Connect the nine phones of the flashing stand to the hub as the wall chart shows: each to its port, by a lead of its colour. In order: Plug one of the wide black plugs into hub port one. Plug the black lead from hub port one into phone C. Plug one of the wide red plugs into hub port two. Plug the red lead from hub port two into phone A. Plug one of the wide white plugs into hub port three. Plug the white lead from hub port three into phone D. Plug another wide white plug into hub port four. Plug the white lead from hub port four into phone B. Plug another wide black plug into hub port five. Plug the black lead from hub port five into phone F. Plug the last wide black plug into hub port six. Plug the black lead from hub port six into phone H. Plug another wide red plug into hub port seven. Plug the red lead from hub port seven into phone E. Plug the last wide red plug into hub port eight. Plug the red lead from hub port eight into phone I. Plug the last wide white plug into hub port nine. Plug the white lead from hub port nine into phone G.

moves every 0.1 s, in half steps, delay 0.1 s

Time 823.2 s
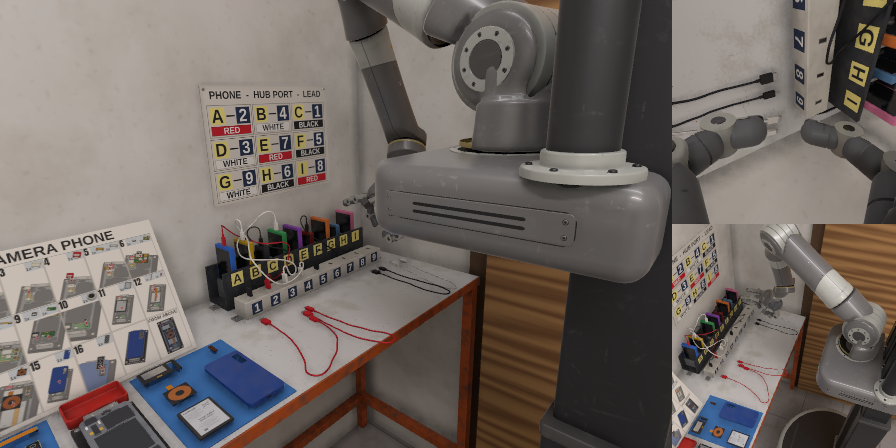C515 R526581526481586548454449573027t500474658i530624657m500524660r470625657e508436453

R523512500494568536500e562490525
R524510498493568535500e562490521
R524510496493566535500e561492518
R521508496493564535500e558494516
R519504495492560533500e557492513
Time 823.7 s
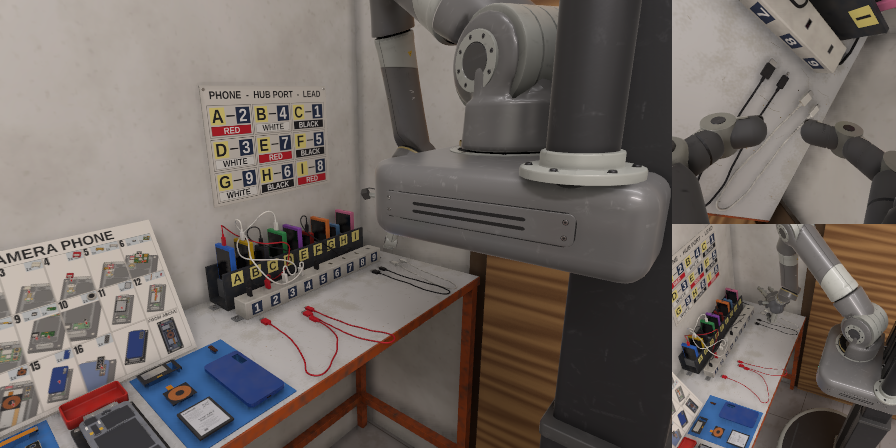C515 R533584525486583554528451583027t500474658i530624657m500524660r470625657e524434459

R519502492493556531500e555490510
R517502491494552529500e552490506
R514500492493548526500e547494503
R510498495493544524500e541492501
R508498495494538522500e537494501
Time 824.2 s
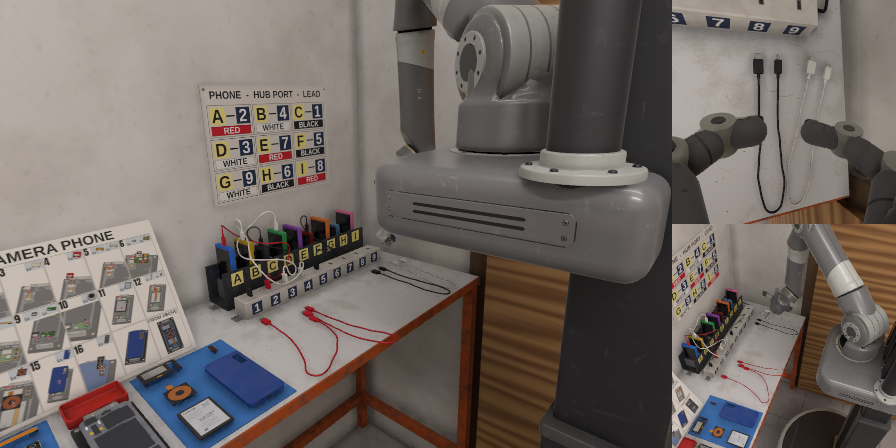C515 R538585523491584554578472556027t500474658i530624657m500524660r470625657e539431462

R506500494496532519500e532496501
R506500494496526514500
R505498496497518510500
R502498497498512508500
hold
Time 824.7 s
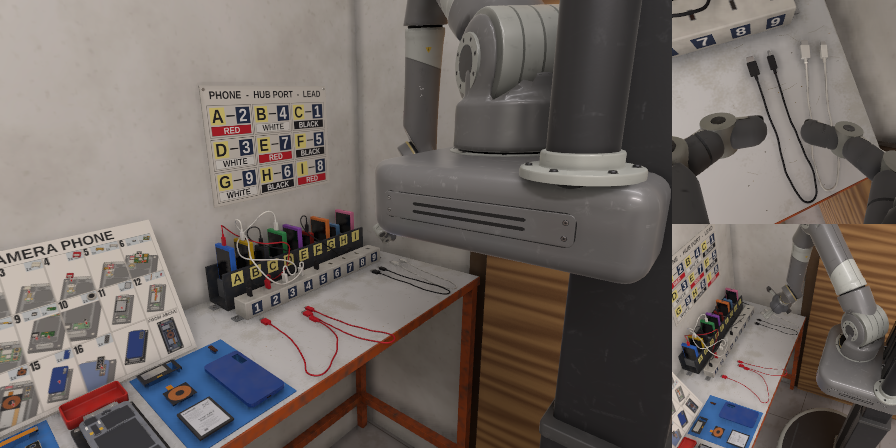C515 R539584522493584553593486535027t500474658i530624657m500524660r470625657e546430461

hold
R498500499500500500500
hold
hold
R496506507
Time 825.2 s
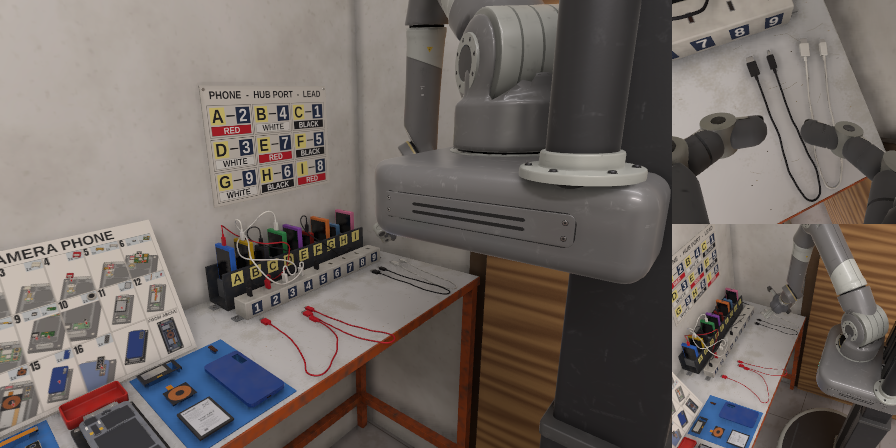C515 R539584522493585553594487533027t500474658i530624657m500524660r470625657e547430461

R489514514
R481528524
R476538532
R471548541
R466552545
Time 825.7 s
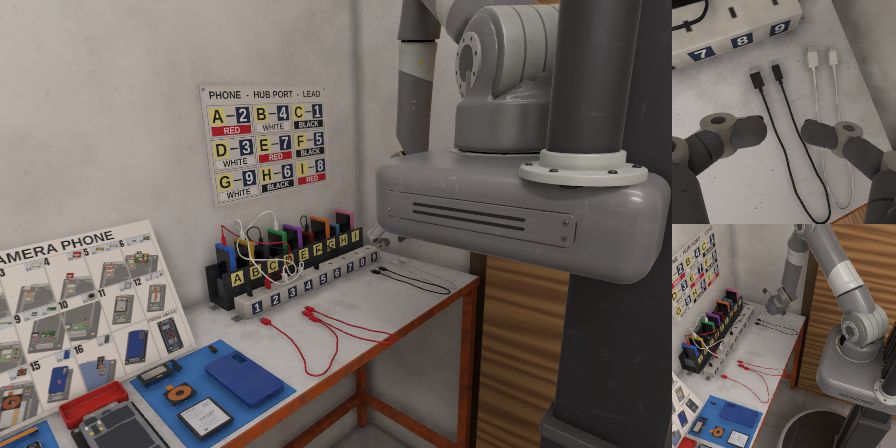C515 R535591528493585553594488533027t500474658i530624657m500524660r470625657e544436465

R465554542
R468554537
R476548528
R483538520
R490526513
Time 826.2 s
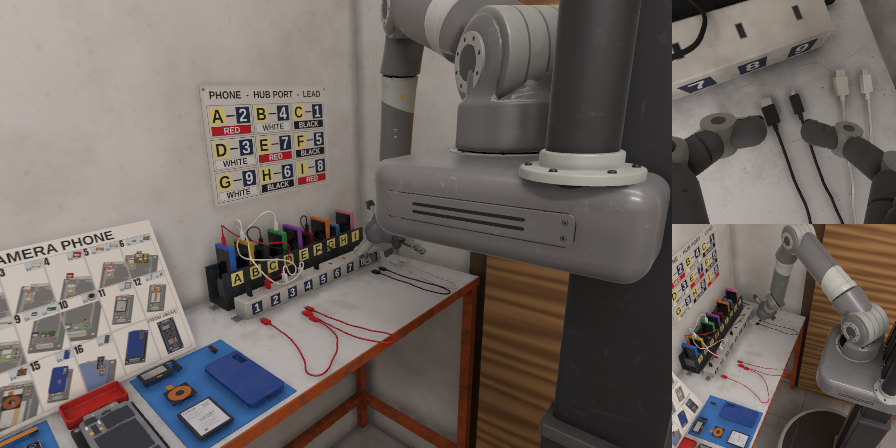C515 R526606539493585553594488533027t500474658i530624657m500524660r470625657e537452472

R494516506
hold
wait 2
R500500500
hold
R500506500
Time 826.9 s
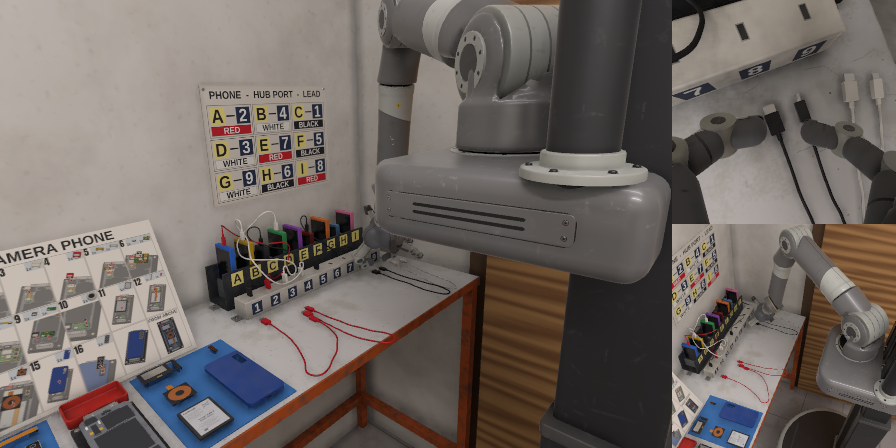C515 R525609540493585553594487533027t500474658i530624657m500524660r470625657e535456473

R500512500
R500518500
R500522500
R500524500
R499520502
